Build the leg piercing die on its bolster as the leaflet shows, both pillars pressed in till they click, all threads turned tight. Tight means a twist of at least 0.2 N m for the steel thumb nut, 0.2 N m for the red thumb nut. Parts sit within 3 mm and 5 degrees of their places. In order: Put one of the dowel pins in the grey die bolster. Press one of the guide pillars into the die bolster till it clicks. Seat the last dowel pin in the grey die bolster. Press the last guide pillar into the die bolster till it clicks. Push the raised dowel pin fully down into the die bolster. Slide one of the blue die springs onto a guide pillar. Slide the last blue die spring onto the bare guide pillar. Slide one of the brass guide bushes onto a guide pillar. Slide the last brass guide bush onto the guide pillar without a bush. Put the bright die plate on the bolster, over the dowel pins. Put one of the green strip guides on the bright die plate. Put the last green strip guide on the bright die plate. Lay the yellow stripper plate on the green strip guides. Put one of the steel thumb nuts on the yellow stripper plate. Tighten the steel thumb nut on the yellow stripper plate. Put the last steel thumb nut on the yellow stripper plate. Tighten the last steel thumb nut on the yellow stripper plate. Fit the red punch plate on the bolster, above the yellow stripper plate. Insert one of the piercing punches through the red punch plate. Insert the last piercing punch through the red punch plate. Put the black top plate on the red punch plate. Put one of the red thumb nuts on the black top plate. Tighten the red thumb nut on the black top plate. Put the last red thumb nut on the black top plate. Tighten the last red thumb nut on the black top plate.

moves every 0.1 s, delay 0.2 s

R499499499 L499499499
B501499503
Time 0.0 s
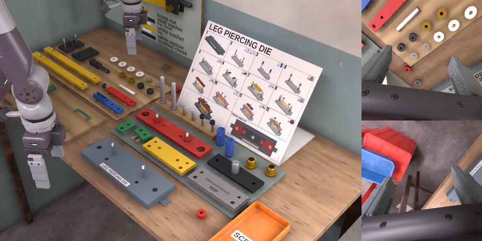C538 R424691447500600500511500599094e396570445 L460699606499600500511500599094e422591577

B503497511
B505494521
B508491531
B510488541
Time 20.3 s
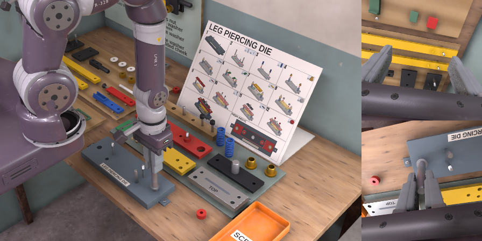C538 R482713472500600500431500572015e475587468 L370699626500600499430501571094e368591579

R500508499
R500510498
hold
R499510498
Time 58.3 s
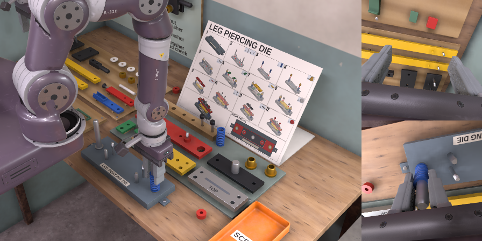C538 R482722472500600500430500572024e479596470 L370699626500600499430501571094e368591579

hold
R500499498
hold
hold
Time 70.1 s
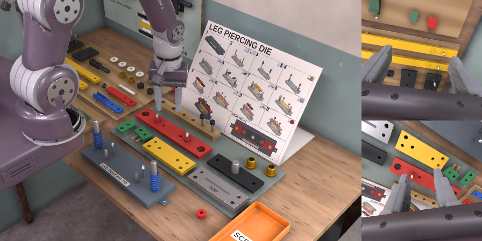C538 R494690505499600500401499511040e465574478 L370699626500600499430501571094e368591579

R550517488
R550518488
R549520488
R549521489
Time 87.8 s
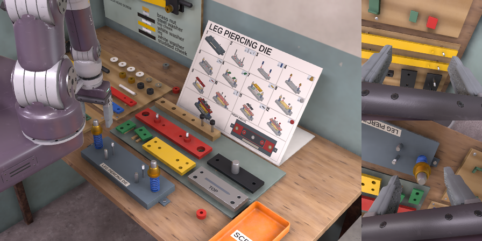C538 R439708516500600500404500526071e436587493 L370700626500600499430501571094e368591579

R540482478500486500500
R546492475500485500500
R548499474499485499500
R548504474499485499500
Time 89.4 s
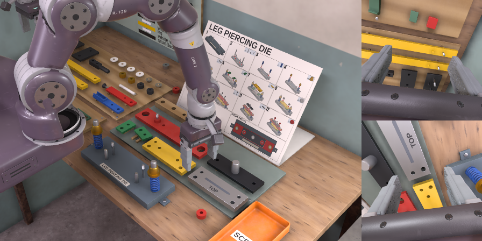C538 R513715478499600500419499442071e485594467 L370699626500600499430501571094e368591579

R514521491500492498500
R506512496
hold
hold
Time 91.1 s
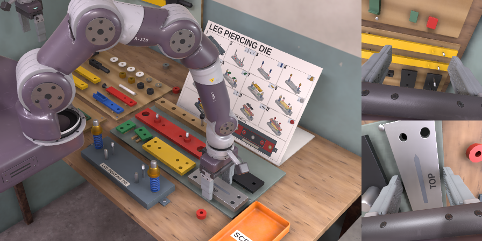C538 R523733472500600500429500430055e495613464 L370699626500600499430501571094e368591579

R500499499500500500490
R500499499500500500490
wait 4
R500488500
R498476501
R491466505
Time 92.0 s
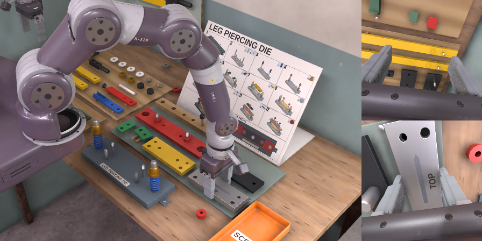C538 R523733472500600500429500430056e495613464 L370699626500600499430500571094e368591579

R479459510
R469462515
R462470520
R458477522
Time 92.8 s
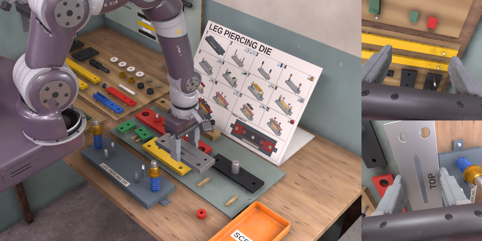C538 R499711486500600500428500430056e478590472 L370699626500600499430500571094e368591579

R455493524e472496518
R457499523501501500500e474501519
R461505520e478507520
R472510513e486508516
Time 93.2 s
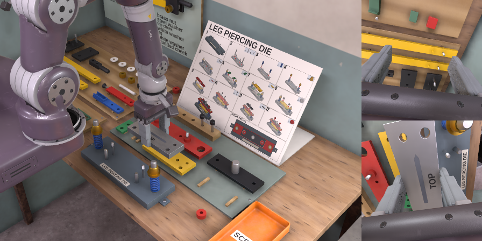C538 R479708498500600500428500430056e465585479 L370699626500600499430500571094e368591579

R485512506e494514512 Le500501501
R494507502e500510507
Re500504502
R500496499
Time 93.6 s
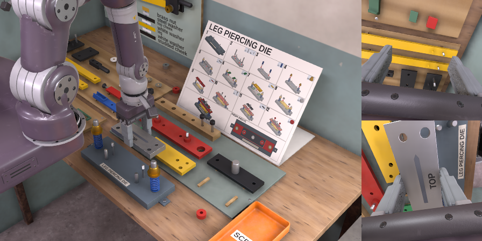C538 R469715503500600500428500431056e459590487 L370700626500600499430501571094e368591579

hold
R499496498
R494497493
R489498487
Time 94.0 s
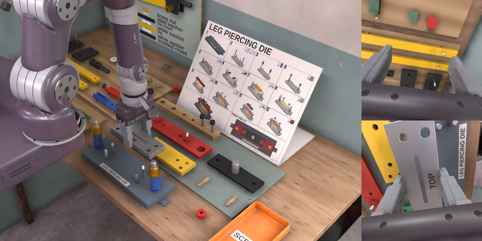C538 R469715503500600501428500431056e459590488 L370699626500600499430501571094e368591579

R485498484
R484499483e491502494 Le500501501
R486501485e491505491 Le500501502
R490502489e492507492 Le500500502
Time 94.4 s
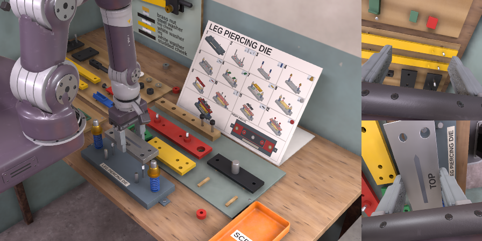C538 R464715498500600501428501431056e457590487 L370699626500600499430501571094e368591579

R495504493e496508496 Le500500502
R498506496e499510498 Le500500502
R500506499e499510499 Le500500502
R500504499e499509499 Le500500502
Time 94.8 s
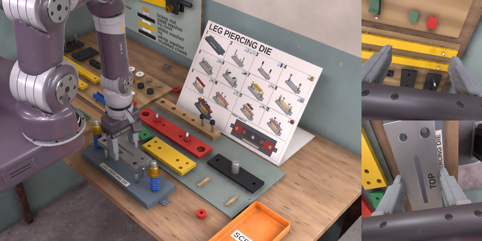C538 R460719495500600500428500431056e454592484 L370699626500600499430501571094e368591579

R499501498500499500500e499505499
Re500501501
hold
hold
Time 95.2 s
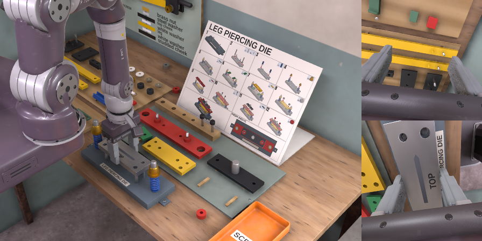C538 R460722495500600500428500430056e454596484 L370700626500600499430501571094e368590580

R500503499e504506507
R500511499e509513516 Le500500500
R500514499e509516516
R499515499
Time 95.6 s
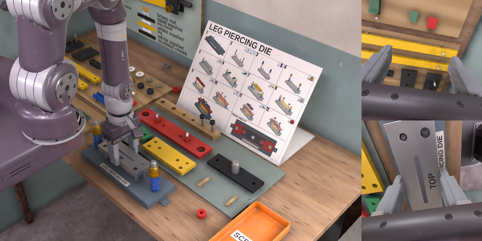C538 R460724495500600500428500430056e455597486 L370699626500600499430501571094e368590580

R500510499500500500500
R500505498
R500500498
hold
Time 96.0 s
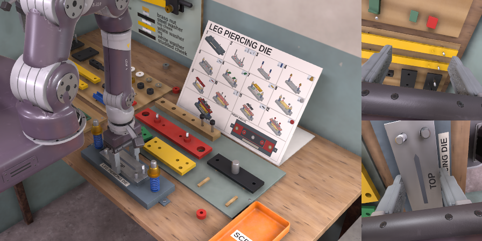C538 R460731495500600500428500430056e458604491 L370699626500600499430500571094e368590580

R500498499
hold
R500501499501500501511
hold
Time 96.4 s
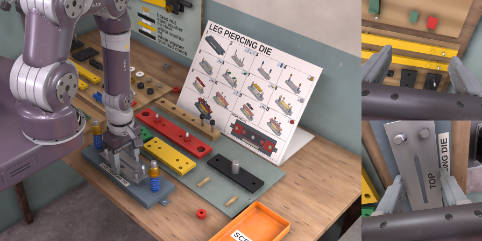C538 R460732495501600500428500430056e457605491 L370699626500600499430501571094e368590580

hold
hold
hold
hold
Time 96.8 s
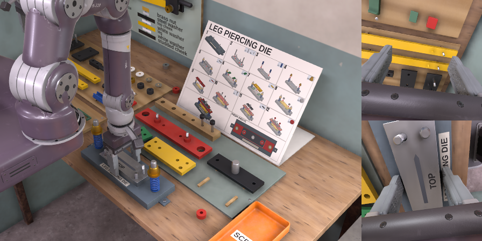C538 R460732495500600500428500430067e458605491 L370700626500600499430501571094e368590580

R500487499500500500505e500488501 Le500500499
R499475502e498476501 Le500501499
R498472514e495474508 Le500501499
R498475529e491477513 Le500501499
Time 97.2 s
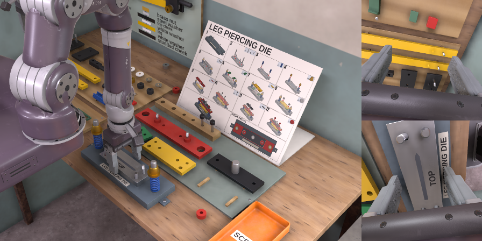C538 R460728495500600500428500430072e458603491 L370699626500600499430500571094e368590580

R496483542
R495491549
R495498552
R495503553
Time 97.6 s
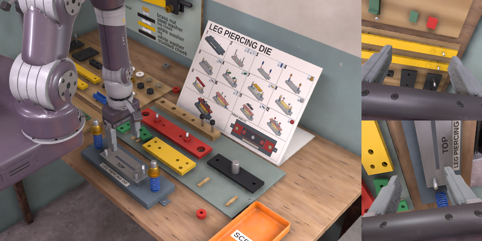C538 R459719510500600500428500430072e454594496 L370700626500600499430501571094e368591579

R495508551
R495512547
R497515535
R498515522
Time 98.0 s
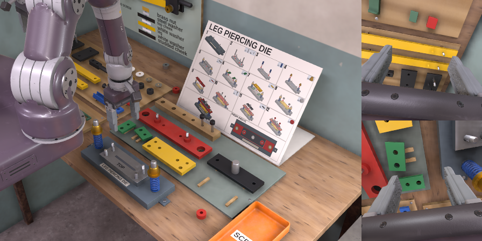C538 R457722533500600499428500430072e449599505 L370700626500600499430500571094e368590579

R499509510501501500500
hold
hold
hold
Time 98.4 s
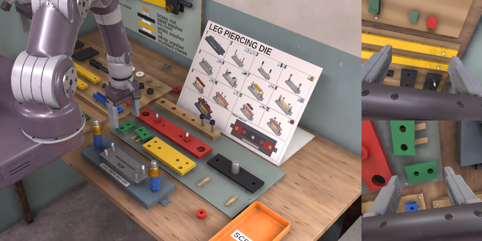C538 R456727542500600499428500431072e448608510 L370700626500600499430501571094e368590579

R500508499
R500516499
R500516499
R500512499
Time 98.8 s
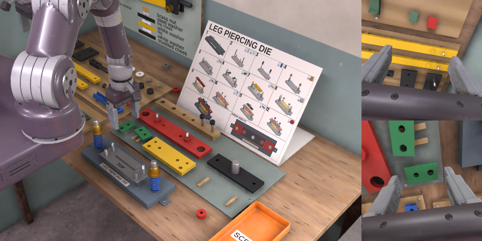C538 R456729542500600500428500431072e448609511 L370699626500600499430501571094e368590579

hold
R499501498
hold
R500499499
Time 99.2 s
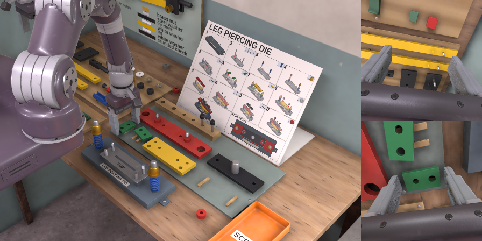C538 R456734542500600500428500431072e448614512 L370699626500600499430501571094e368590579

hold
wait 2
R501499499
hold
hold
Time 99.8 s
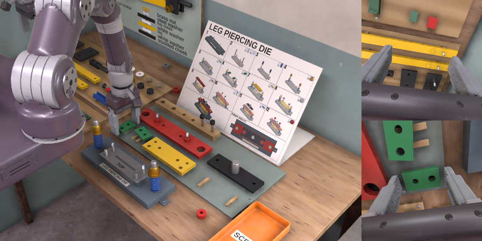C538 R456734542500600500428500431072e448614512 L370699626500600499430501571094e368590579

hold
R500499498500500500460
R500499498500500500460
R500499499500500500460
R500499499500500500490
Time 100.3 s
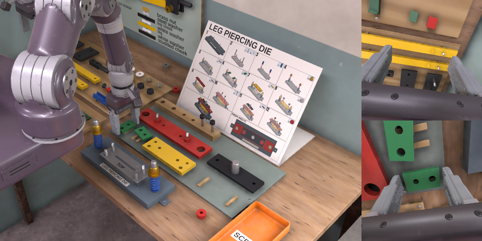C538 R456734542500600500428500431055e448614512 L370699626500600499430501571094e368590579

R500499499501500500490
R500499499501500500490
hold
hold
hold
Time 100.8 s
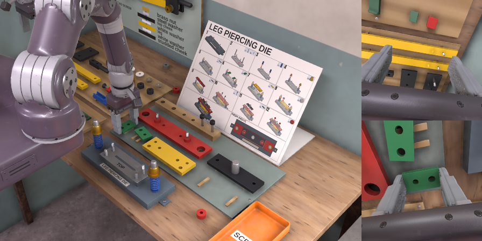C538 R456734542500600500428500431056e448614512 L370699626500600499430501571094e368590579

hold
R500488499
R500475498
R499463494
R497456488
R496455479
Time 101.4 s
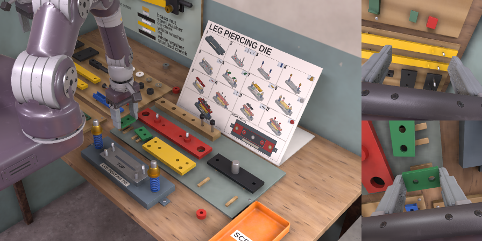C538 R456727541500600501428501431056e448609511 L370700626500600499430501571094e368590579

R494459470
R492467462
R491476455
R491489452
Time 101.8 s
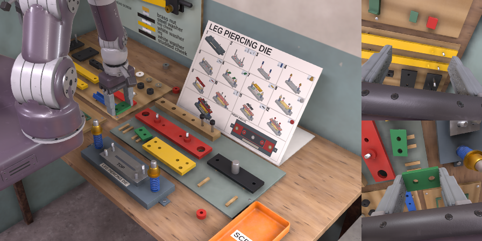C538 R454708532500600501428501431056e446591502 L370699626500600499430501571094e368590579

R491502453
R492517461
R494528472
R497527484
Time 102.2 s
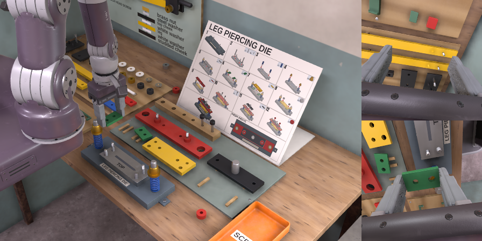C538 R450706512500600501428501431056e444582492 L370699626500600499430501571094e368591579

R499520493e501520503 Le500501500
R500511497500499500500e500512500
Re501504500
hold
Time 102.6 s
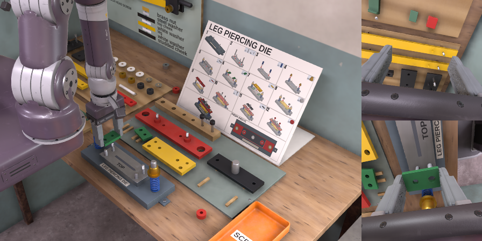C538 R448717507500600500428500431056e445591495 L370700626500600499430501571094e368591579

hold
R500505499
R499510499500501500500e500511501 Le500501501
R499510499e499511499 Le500501502
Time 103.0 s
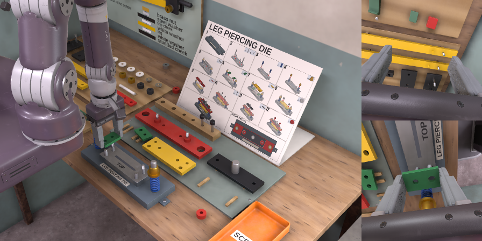C538 R449718506500600500428500430056e445592495 L370699626500600499430501571094e368591579

R500508498e500509499 Le500500502
hold
R500500499
R500499499
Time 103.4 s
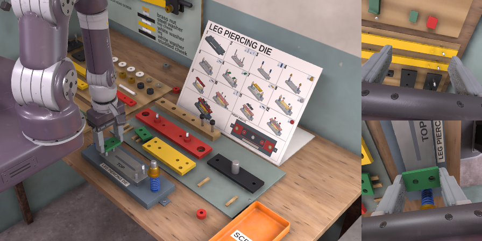C538 R448722506500600500428500431056e445596495 L370699626500600499430501571094e368590579

hold
R500501499
R500507499
R500513498
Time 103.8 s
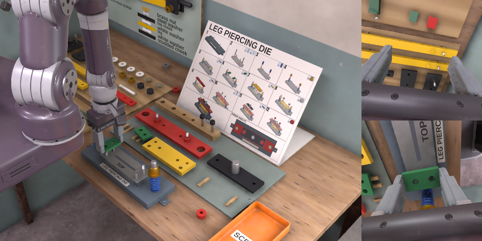C538 R448722507500600500428500431056e445596495 L370699626500600499430501571094e368590580

R500512499
R500509499
R500505499
R500501498
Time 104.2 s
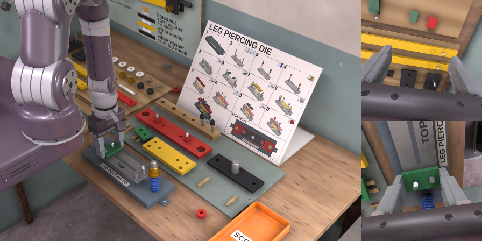C538 R448728507500600500428500431056e446601497 L370700626500600499430501571094e368590580

hold
hold
R500500499500500500511
hold
hold
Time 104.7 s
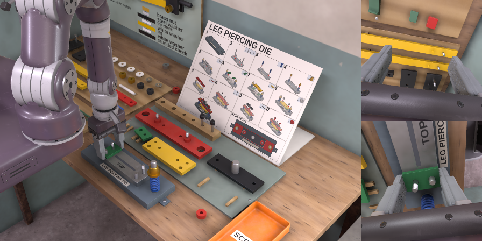C538 R448728506500600500428500431056e446602498 L370699626500600499430501571094e368590580

hold
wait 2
R500490499501503500500
R501481499501507500500
R501479500500512500500
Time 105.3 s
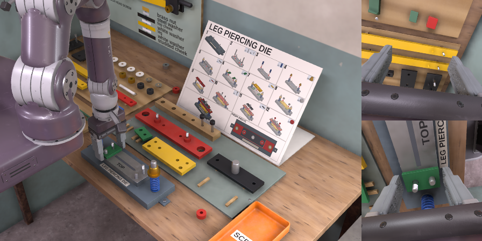C538 R448728506500600500427500432067e446602498 L370699626500600499430501571094e368590580

R502479501499517500500e498482490
R504480503499519500500e499484489
R505481505500519500500
R507482508500518500500
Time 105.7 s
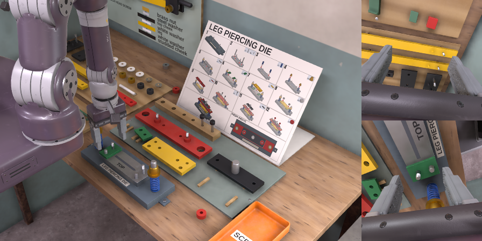C538 R449719507500600500414500448067e445594494 L370700626500600499430501571094e368590579

R508484509500518500500
R509486510500519500500
R511488512500519500500
R512491514500519500500
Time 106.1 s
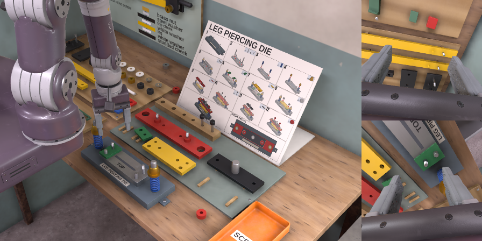C538 R452711511500600500403500475067e446588490 L370699626500600499430501571094e368590580

R512494514500519500500
R513496514500518500500
R513499514500518500500
R513502515500519499500
